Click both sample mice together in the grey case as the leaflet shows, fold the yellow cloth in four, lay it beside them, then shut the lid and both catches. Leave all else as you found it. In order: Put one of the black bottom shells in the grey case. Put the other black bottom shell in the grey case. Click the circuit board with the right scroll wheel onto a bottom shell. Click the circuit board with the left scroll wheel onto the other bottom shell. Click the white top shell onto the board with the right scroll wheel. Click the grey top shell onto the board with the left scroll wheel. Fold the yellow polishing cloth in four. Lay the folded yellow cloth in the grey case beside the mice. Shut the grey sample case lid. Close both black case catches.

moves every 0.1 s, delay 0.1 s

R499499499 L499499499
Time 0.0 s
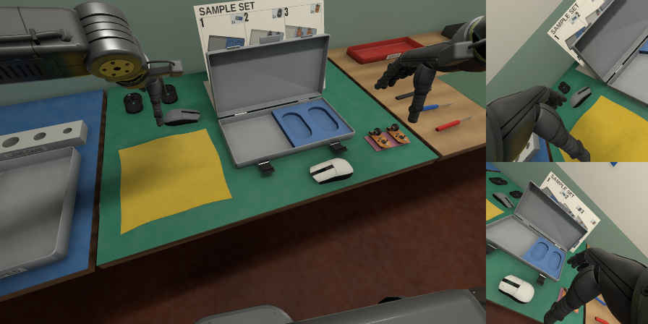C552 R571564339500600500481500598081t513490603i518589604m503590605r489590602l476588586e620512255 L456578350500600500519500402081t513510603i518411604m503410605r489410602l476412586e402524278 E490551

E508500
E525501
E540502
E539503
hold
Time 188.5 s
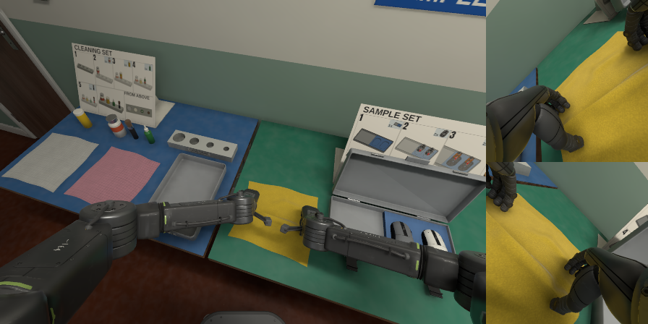C552 R551680326500600500526500597053t513506604i517572605m504572605r490572602l477574592e605604269 L509680339500600500474500403052t512493605i518428606m503428605r489427602l477426592e438606290 E500552

Lm501499500
hold
Li500500499
hold
Rt500503500i500497500m500498500r500498500l500498500 Lt500498500i500501500m500502501r500502500l500502500
Rt500506500i500494500m500495500r500495500l500495500 Lt500495500i500506500m500505500r500505500l500505500
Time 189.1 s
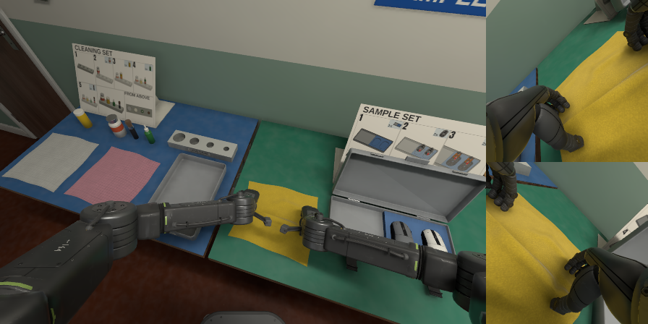C552 R551680327500600500526500596053t512507604i517572605m503572605r490572602l477574592e604604270 L509680340500600500474500403052t512493605i518428605m503428605r489427602l477426592e439606290 E500552

Rl500495500
Ri500494500r500495500l500495500 Lm500505500r500505500l500504500
Rt500505500m500495500r500495500l500495500 Lt500495500i500505500r500505500l500504500
Rt500505500i500495500r500495500l500495500 Li500505500r500505500l500504500
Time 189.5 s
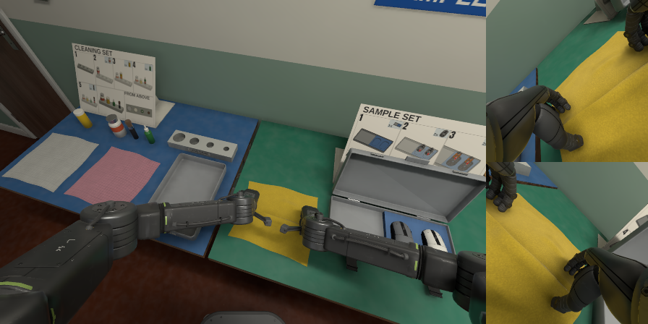C552 R551680327500600500526500596048t512509604i517569605m503570605r490567602l477568592e604604269 L509680340500600500474500403047t512491605i518433605m503429605r489433602l477431592e439606290 E500552

Rm500495500r500495500l500495500 Lm500505500r500505500l500504500
Rt501505500i500495500r500495500l500495500 Lt500495500i500504500r500505500l500504500
Rm500495500r500495500l500495500 Li500504500r500505500l500504500
Rt501505500i500495500r500495500l500495500 Li500504500m500505500r500505500l500504500
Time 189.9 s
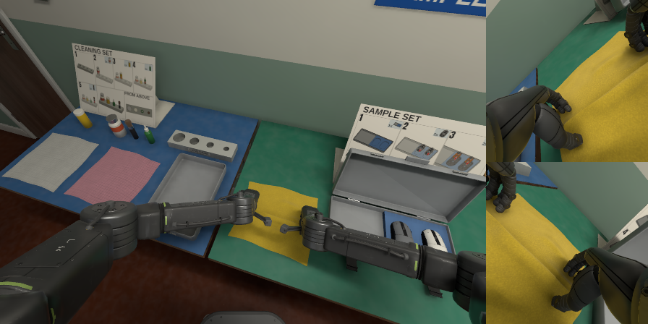C552 R551680327500600500526500597044t512511604i517567605m503566605r490561602l477562592e604604269 L509680340500600500474500403043t512490605i518438605m503431605r489439602l477436592e439606290 E500552

Rt500505500m500495500r500495500l500495500 Lt501495500i500505500r500505500l500505500
Rt500505500r500495500l500495500 Lt501494500m500505500r500505500l500505500
Rt500506500i501495500m500495500r500495500l500495500 Li500505500m500505500r500505500l500505500
Ri501495500m500495500r500495500l500495500 Lt500494500i500506500m500505500r500505500l500505500
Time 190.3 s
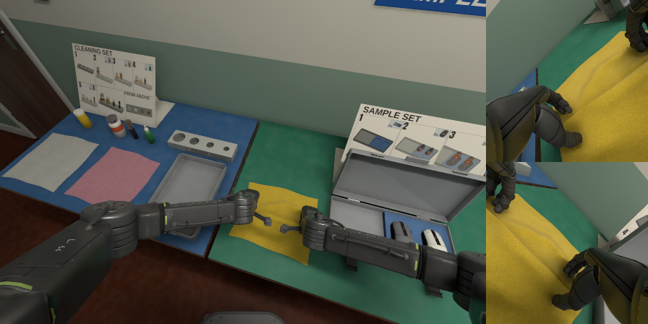C552 R551680327500600500526500597039t512512605i517565605m503563605r490555602l477556592e604604269 L509680340500600500474500403038t512488605i518441606m503434605r489445602l477442592e439606290 E500552

Rt500506500i500495500m500495500r500495500l500495500 Lt500494500m500505500r500505500l500505500
Rt500506500i500495500m500495500r500494500l500495500 Lt500494499i500502499m500505500r500505500l500505500
Rt500507500i500494500m500499500r500494500l500495500 Lt500493500m500505500r500505500l500506500
Rt501507500i500494500r500494500l500495500 Lt500494500m500505500r500505500l500506500
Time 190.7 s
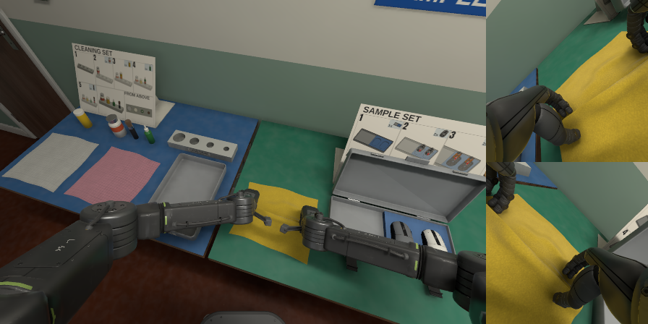C552 R551680327500600500526500597033t512516605i517561606m503562606r490548603l477550592e604604269 L509680340500600500474501403029t513482605i518441606m503440605r489451602l477448592e439606290 E500552

Rt501508500i500493500r500494500l500495500 Lt500494500i500501500m500505500r500505500l500506500
Rt500508499i500497499r500494500l500495500 Lt500493500m500505500r500505500l500506500
Rt500508499r500494499l500494500 Lt500492499m500506499r500505500l500506500
Rt500507500 Lt500497499m500506500r500506500l501506500
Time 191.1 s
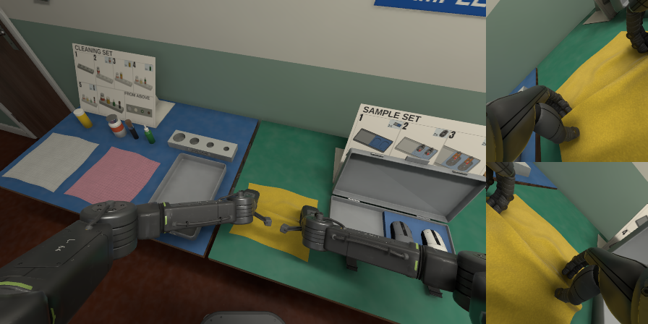C552 R551680327500600501526499596026t513523605i518561606m503561606r490542603l476544592e604604270 L509680340500600500474500403024t512479605i518442605m503444606r489457602l476455592e439606290 E500552

Rt500506500l501497500 Lm500505500
Rt500506500i500499500 Lm500505500
Rt500508499i500501500r500499500 Lm500506500
Rt501506499i500499500m500499500r500511501l499507500
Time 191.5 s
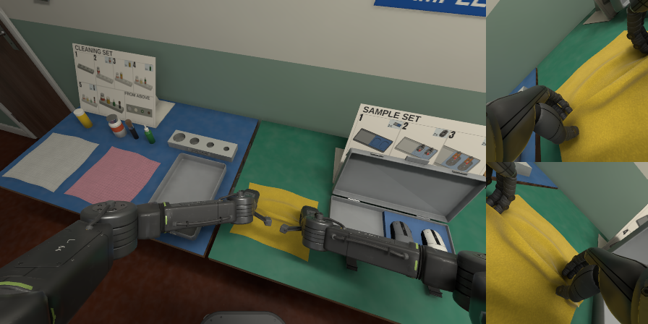C552 R551680327500600500526500597021t512526605i518559605m503561605r489539602l477540592e605604270 L509680340500600500474500403019t512477604i518443605m503449605r489462602l477460592e439606290 E500552

Rt501512496i500495499m500496499r500515500l500515500 Lt500496500i500502500m500501500r500491500l499495500
Rt502518494i500492499m500495499r500513500 Lt501490498i500505499m500502498l500491500
Rt502519493i500492498m500495499 Lt502485496i499509498m500504498
Lt502485495i499509498m501505498l500495500
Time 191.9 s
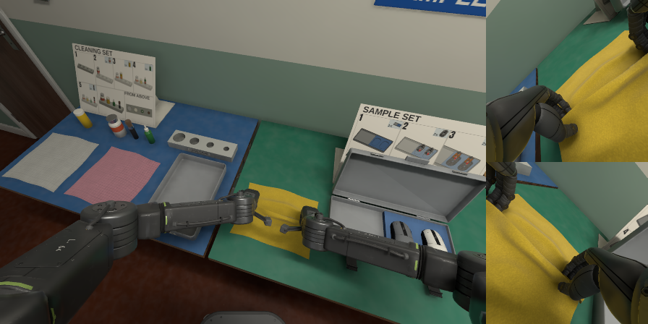C552 R551680327500600500526500597006t513537602i518554604m503557604r489552602l477553592e604604270 L509680340500600500474500403011t513471604i518444605m503451605r489455602l477455592e439606290 E500552

Rt501506498 Lt501490497
Rt500505498 Lm500503499r500501500l500501500
Li500504499
Rr500499500l500499500 Lt500495498i500504499m500504499r500502500l500502500
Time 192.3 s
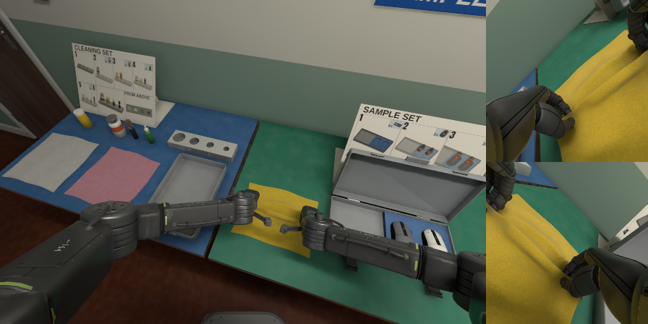C552 R551680327500600500526500597002t514541601i518553604m503557604r489553602l477555592e604604269 L509680340500600500474500403000t514463601i517450604m503453604r489453602l477452592e439606290 E500552

hold
Li500505499
Lt500494498m500504499r500501500
hold
Lm500504499r500501500l500501500
Li500505498r500501500
Lt500493497m500505498
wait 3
Lt500493498
R500500499 L498500499
hold
R500499499 Li500506498r500501500l500501500
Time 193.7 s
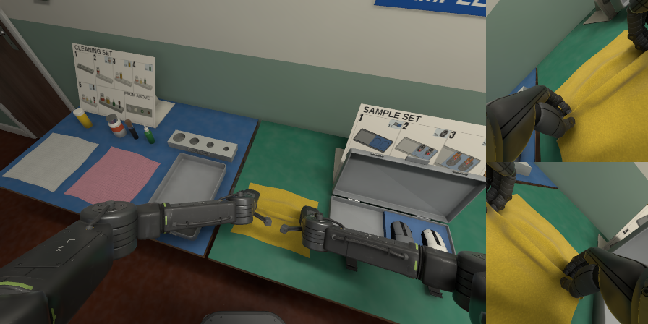C552 R551680327500600500526500597002t514541601i518553604m503557604r489552602l477554592e604604269 L509680340500600500474500403000t514463602i517450604m503455605r489456602l477455592e439606290 E500552

L499500499t500493497
hold
Rm500498499
R499499499 L499499499
R499498499
L499498500
R500497500 L499497500
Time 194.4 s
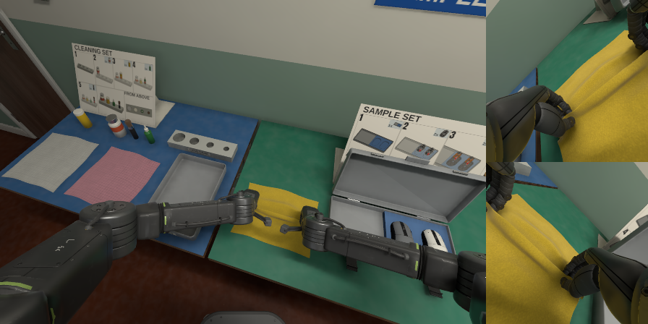C552 R551680326500600500526500597001t514541601i518553604m503556604r489552602l477554592e605604269 L509680339500600500474500403000t515462602i518450605m503456605r489457602l477456592e438606290 E500552

R500496500 L499496499
R499493499 L499494499
R499492499 L500492499
R499490499 L500490499
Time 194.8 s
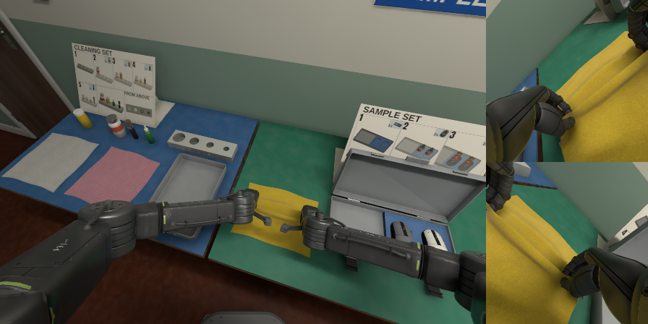C552 R551679326500600500526500597001t514541601i518553604m503555604r489552602l477554592e605604269 L509679339500600500474500403000t515462602i518450604m503456605r489457602l477456592e438606290 E500552

R500490499 L500490499
R500492499 L499492499
hold
hold
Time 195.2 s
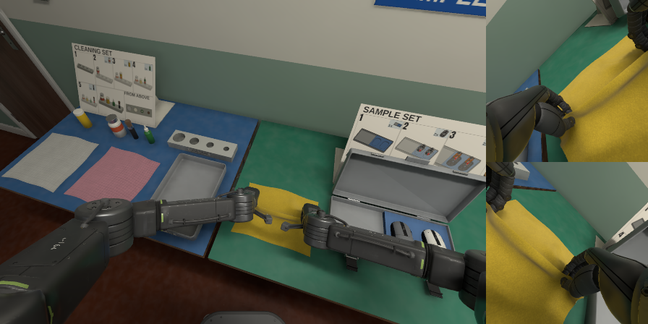C552 R551676326500600500526500597001t514541601i518553604m503555604r489552602l477554592e606602269 L509676339500600500474500403000t515462602i518450604m503456605r489457602l477456592e437605290 E500552

hold
R500486502 L500486502e498492507
R501471505 L501471506
R503454512e512480510 L503455513
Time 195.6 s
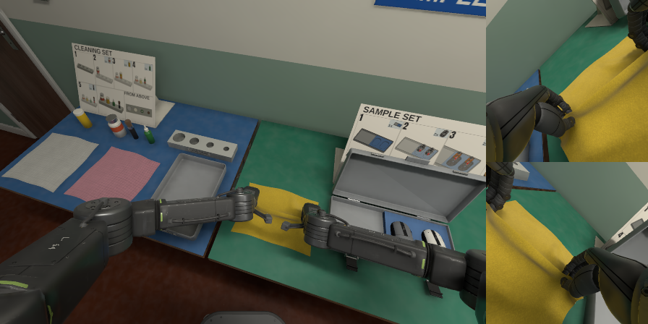C552 R551675327500600500526500597001t514541601i518553604m503555604r489552602l477554592e606602269 L509675339500600500474500403000t515462602i518450604m503456605r489457602l477456592e436604291 E500552

R505446519e512476513 L505446519
R507443525e510475516 L508442525
R508445528 L508444528
R507453524 L507453523
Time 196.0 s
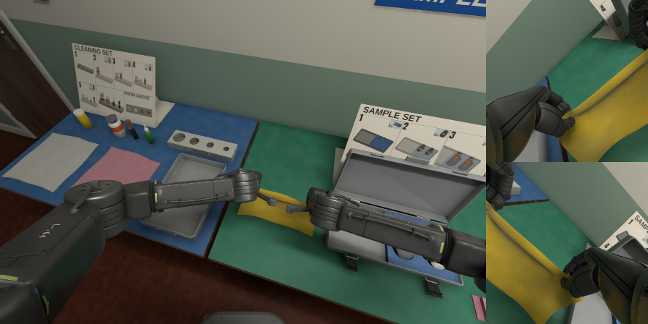C552 R553658333500600500526500597001t514541601i518553604m503555604r489552602l477554592e611595273 L510658346500600500475500403000t515462602i518450604m503456605r489457602l477456592e435596297 E500552

R504464515 L504464515
R499482498 L499483498
R494498482 L494498482
R489512467502500499500e501506492 L490513467502500499500e484510490
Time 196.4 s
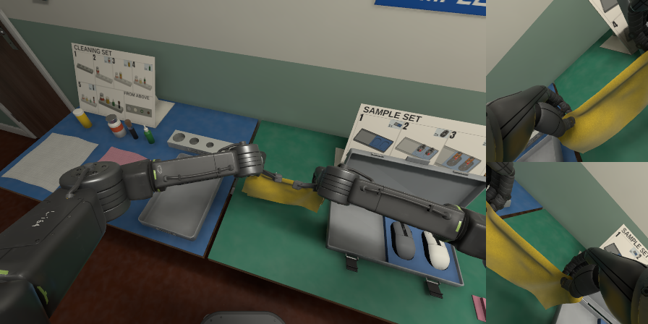C552 R554645338500600500526500597001t514541601i518553604m503555604r489552602l477554592e612589276 L512645352500600500474500403000t515462602i518450604m503456605r489457602l477456592e435590300 E500552

R486519460504500499500e502494503 L488518460504500499500
R485520461504500499500e500478521 L488520460504500499500
R486520465e493462542 L489520464
R488519468501500500500e478449561 L490520468502500499500
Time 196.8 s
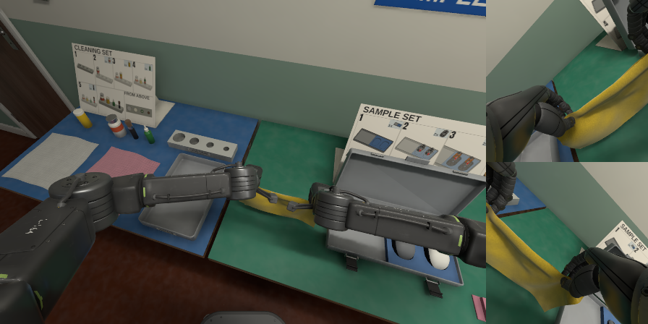C552 R550650327501600504526496596001t514541601i518553604m503555604r489552602l477554592e613588277 L509650340501600504475504403000t515462602i518450604m503456605r489457602l477456592e429594297 E500552

R490521468501500500500e454440577 L490521470502500499500
R497521472502500498500e436443577 L490522470503500499500
R503515481e444459555 L491522472503500499500
L494515480
